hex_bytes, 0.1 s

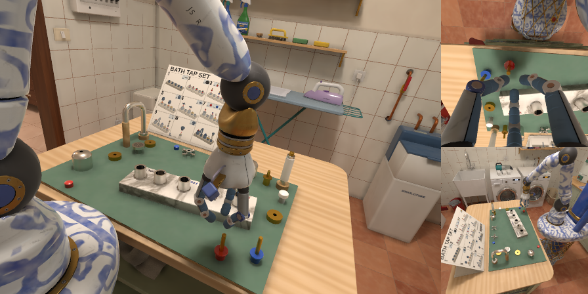R 45 326 367, -1 100 1, -62 -1 78, 21, tips 0 -19 147, 16 9 147, -16 9 147. Base. Camera 440, 6 44 90, 99 -13 0

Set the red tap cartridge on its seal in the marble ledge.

7FA7F080B800800800D8D800800800800800800800800800800800800
